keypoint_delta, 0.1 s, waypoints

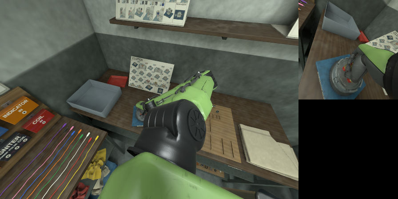R -64 673 397, -1 100 1, -66 -1 75, 0, tips 18 36 106, 19 56 108, 7 44 63, -10 42 56. Base. Head -66 52. Camera 766, 0 79 61, 100 0 0

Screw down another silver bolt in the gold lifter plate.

R500500499496501500503501505t500506498i501493497m500500500r500500500 B500500500 E502500
